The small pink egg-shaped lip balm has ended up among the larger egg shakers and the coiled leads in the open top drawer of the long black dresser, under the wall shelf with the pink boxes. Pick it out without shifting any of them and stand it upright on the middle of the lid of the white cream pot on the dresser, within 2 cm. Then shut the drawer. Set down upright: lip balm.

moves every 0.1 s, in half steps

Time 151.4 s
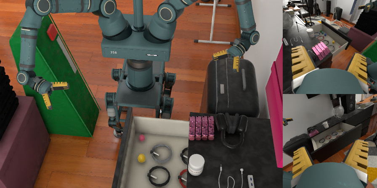C549 R400787495585520451448516416087e377716574 L591779534430537439437508578087e591688590

L500500500500500500461
L490504497501504498500
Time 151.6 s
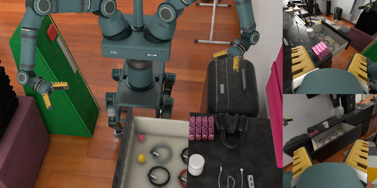C549 R400787495585520451448516416087e377716574 L591779534430537439437508578087e591688590

L476512489500510496500
L456524481500518491500
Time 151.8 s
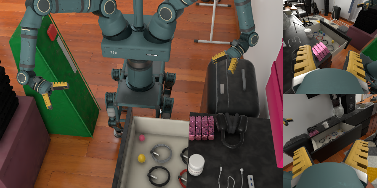C549 R400787495585520451448516416087e377716574 L587780532428538443442510581063e591688589

L437536473500524487500
L424542468500530484500
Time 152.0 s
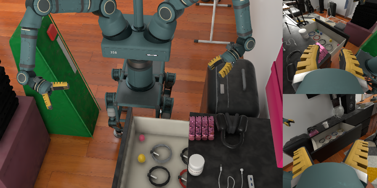C549 R400787495585520451448516416087e377716574 L580785529424542450450513586049e591689586

L415546463501534482500
L414548462501534482500
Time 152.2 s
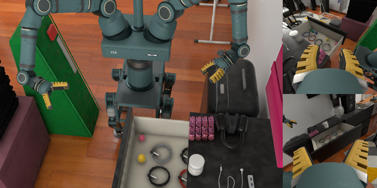C549 R400787495585520451448516416087e377716574 L571790526422547460463515591049e591691582

L414546462501534482500
L413546464501534482500
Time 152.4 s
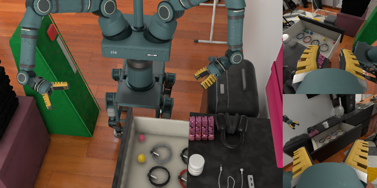C549 R400787495585520451448516416087e377716574 L561795522420552470476517595049e590694576

L414546462500534479500
L415548463500534479500
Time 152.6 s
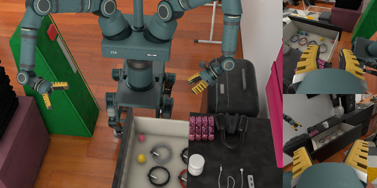C549 R400787495585520451448516416087e377716574 L552800518421558480489519598049e588696570

L413548464501536482500
L413548464501534482500
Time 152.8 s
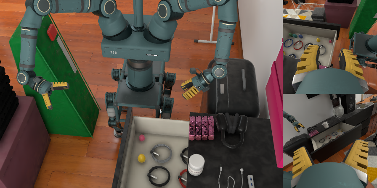C549 R400787495585520451448516416087e377716574 L543805514423563490503519598049e585700562

L414548462502534480500
L413552464500534479500
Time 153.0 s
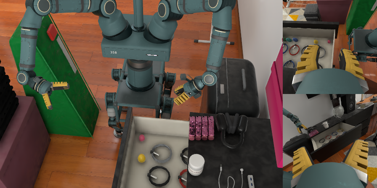C549 R400787495585520451448516416087e377716574 L533810510427568500517518597049e580703554

L416558466499534481500
L419562469501534482500
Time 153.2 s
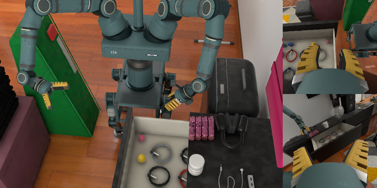C549 R400787495585520451448516416087e377716574 L524817507432573509531517594049e573707546

L421566473501534482500
L424574477499534481500
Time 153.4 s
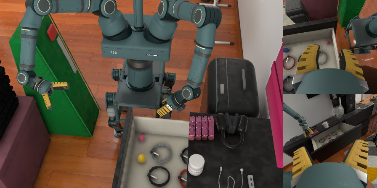C549 R400787495585520451448516416087e377716574 L518822505437576515540515591049e564712538

L425582479499534481500
L431586485501530482500
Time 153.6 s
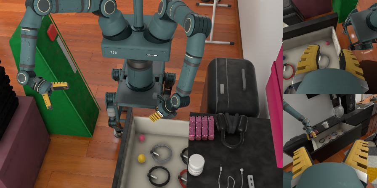C549 R400787495585520451448516416087e377716574 L508833502447581525555511583049e554719531

L439590490500528484500
L446596495499528486500
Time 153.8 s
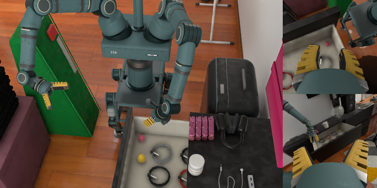C549 R400787495585520451448516416087e377716574 L502843502454584530564508577049e545727527

L450600500499526486500
L460596503500522488500
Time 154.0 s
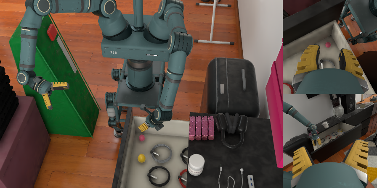C549 R400787495585520451448516416087e377716574 L497853502461586534571504570049e536736524

L468588508499518490500
L479572509499514493500
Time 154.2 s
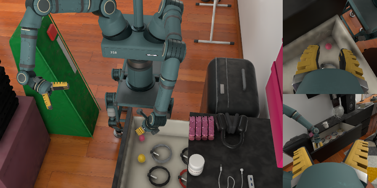C549 R400787495585520451448516416087e377716574 L494863503466587536575502566049e530745522

L486554508498510495500
L493532505499506497500
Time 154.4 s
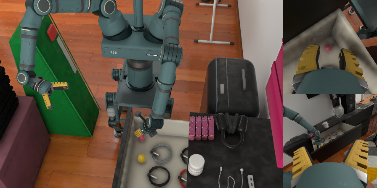C549 R400787495585520451448516416087e377716574 L493868503469588537578501563049e526750522

hold
hold
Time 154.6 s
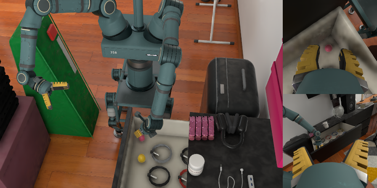C549 R400787495585520451448516416087e377716574 L493868504469588537578501563049e525752522

hold
hold
L501518498500502500500
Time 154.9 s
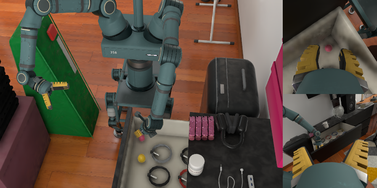C549 R400787495585520451448516416087e377716574 L493868504469588537578501563049e525751522

L502538496500506500500
L501558498500508500500
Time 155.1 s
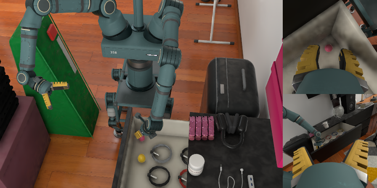C549 R400787495585520451448516416087e377716574 L493872503470588538579501561049e525756522

L499566497500506500500
L500560500500504500500
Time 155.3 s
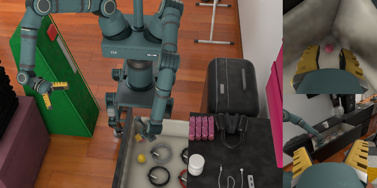C549 R400787495585520451448516416087e377716574 L493879503471587539581501559049e524763523

L500546500
L500534500
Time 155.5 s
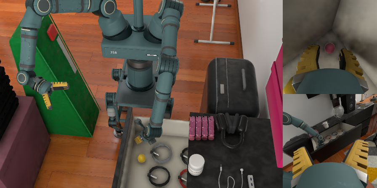C549 R400787495585520451448516416087e377716574 L493884503471587539581501558049e523769524

L499524502
L499512502
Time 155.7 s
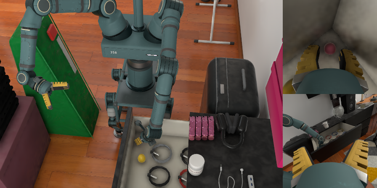C549 R400787495585520451448516416087e377716574 L493887503471587539581501558049e523772524

L500504500
hold
hold
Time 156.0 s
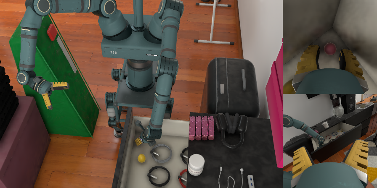C549 R400787495585520451448516416087e377716574 L493887503471588539581501558049e523772524

L500500500500500500475
hold
hold
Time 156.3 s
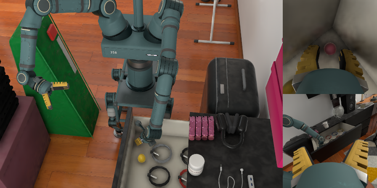C549 R400787495585520451448516416087e377716574 L493887503471588539581501558047e523772524

hold
hold
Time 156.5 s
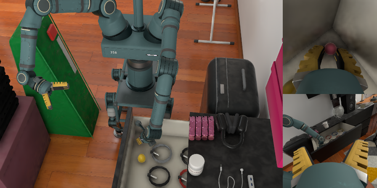C549 R400787495585520451448516416087e377716574 L493887503471588539581501558028e523772524

hold
L500496500
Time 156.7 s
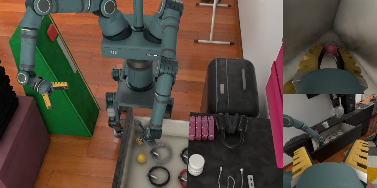C549 R400787495585520451448516416087e377716574 L493887503471588539581501558028e523772524

L501482498500500500497
L502462496500500500497
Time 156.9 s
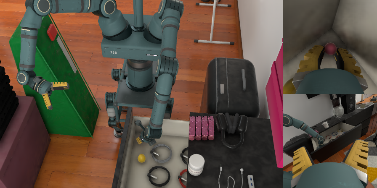C549 R400787495585520451448516416087e377716574 L493885503471588539581501558028e523771524

L505436491500496500500
L508416489500490500500
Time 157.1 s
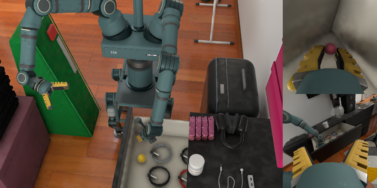C549 R400787495585520451448516416087e377716574 L493880502471588538581501559028e524764523

L517408482500478500500
L521408477500466500500
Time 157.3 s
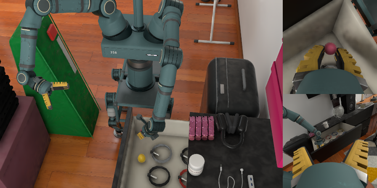C549 R400787495585520451448516416087e377716574 L494870501468588536576501565028e527754522

L525414475502460501500
L523416474502460501500
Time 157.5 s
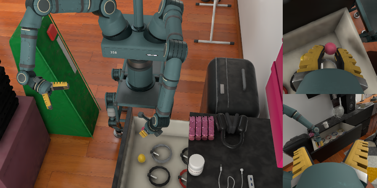C549 R400787495585520451448516416087e377716574 L498859497462588530563501578028e531745522

L524416472500460500500
L523416474500462500500
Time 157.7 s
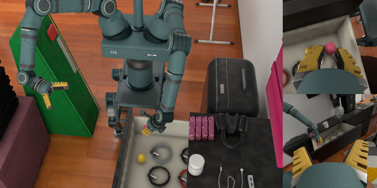C549 R400787495585520451448516416087e377716574 L500850494458588524551501586028e535737523

L524416472502460501500
L524418472502460501500
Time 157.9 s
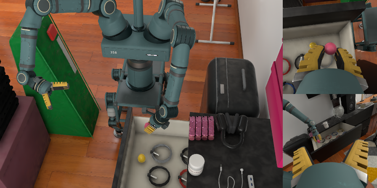C549 R400787495585520451448516416087e377716574 L502843492456588519541501591028e538729526

L525422470500460500500
L528426470500462500500
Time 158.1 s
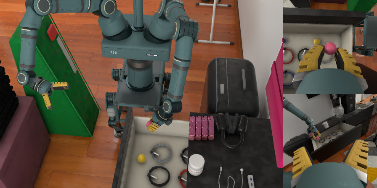C549 R400787495585520451448516416087e377716574 L505834489453588512527501596028e541721528

L530432466500462500500
L531440464500462500500
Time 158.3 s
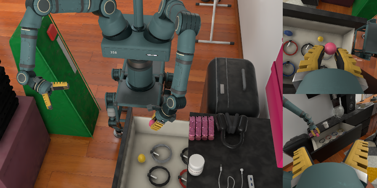C549 R400787495585520451448516416087e377716574 L509825485452588504510501600028e543716531

L534446462500460500500
L538452459500460500500
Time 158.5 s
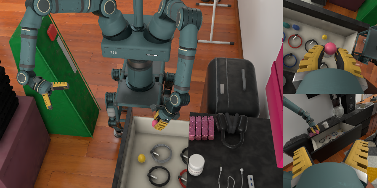C549 R400787495585520451448516416087e377716574 L511821482452588498499501600028e544711533

L540458456500460500500
L541464454500462500500
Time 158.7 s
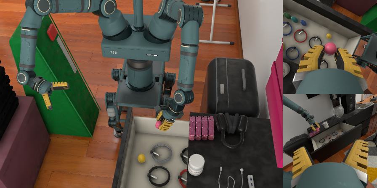C549 R400787495585520451448516416087e377716574 L516816477452588491484501599028e545709535

L545470451500460500500
L546476450500460500500
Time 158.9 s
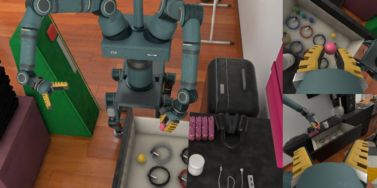C549 R400787495585520451448516416087e377716574 L521812470455588483466501594028e546707536

L550484445500460500500
L552490442500462500500
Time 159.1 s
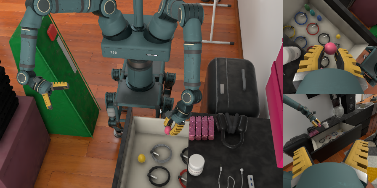C549 R400787495585520451448516416087e377716574 L527811464458588477453501588028e546708535

L555496441500460500500
L555498441500460500500
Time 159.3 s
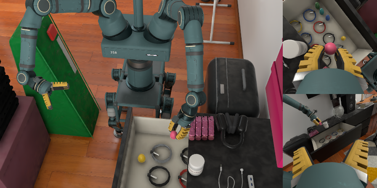C549 R400787495585520451448516416087e377716574 L531810460460588473444500583028e546710534

L556500439498460499500
L556500439498460499500
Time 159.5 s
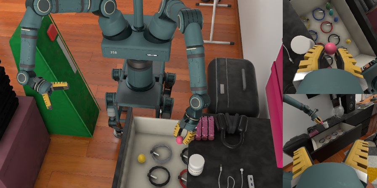C549 R400787495585520451448516416087e377716574 L538810452466588466430501571028e545712533

L555502441500460500500
L555504441500462500500
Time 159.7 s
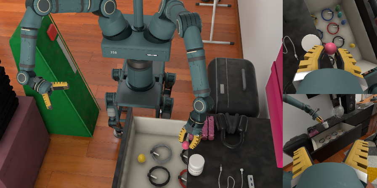C549 R400787495585520451448516416087e377716574 L544811445471588462420500560028e544716531

L550508445498466499500
L545512451498470499500
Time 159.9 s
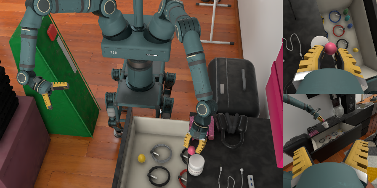C549 R400787495585520451448516416087e377716574 L549812440476588458414500550028e544721529

L534514462498476499500
L524514472500484500500
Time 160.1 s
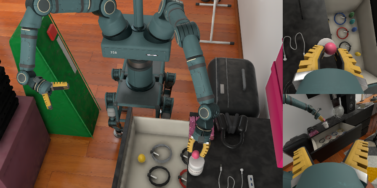C549 R400787495585520451448516416087e377716574 L552813436479588456410500543028e543726527

L514508487500492500500
hold
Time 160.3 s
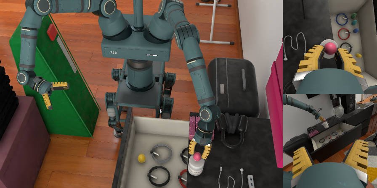C549 R400787495585520451448516416087e377716574 L553814435480588456409500541028e543728526

hold
L500500500
hold
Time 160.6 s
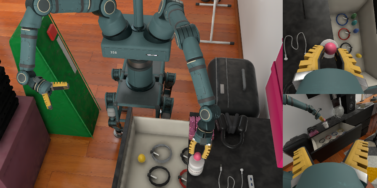C549 R400787495585520451448516416087e377716574 L553814435480588456409500541028e543728526

L502510501
L501520503
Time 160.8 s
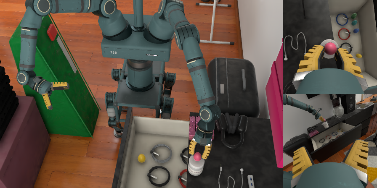C549 R400787495585520451448516416087e377716574 L554814435480588456409500541028e543728526

L503524504
L502522501
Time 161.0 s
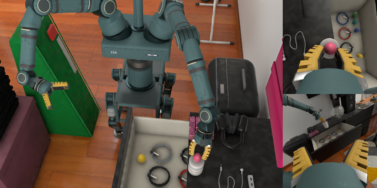C549 R400787495585520451448516416087e377716574 L554817435480588456409500541028e544730526

L501518503
L499514502
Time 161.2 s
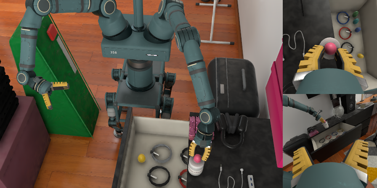C549 R400787495585520451448516416087e377716574 L554819435480588456409500541028e544731525

hold
L500506500
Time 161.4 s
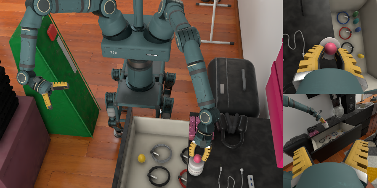C549 R400787495585520451448516416087e377716574 L554819435480587456409501542028e544731525

hold
L500506500501500498506
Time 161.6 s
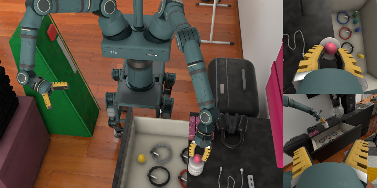C549 R400787495585520451448516416087e377716574 L554819435480587455409501542028e544731525

hold
hold
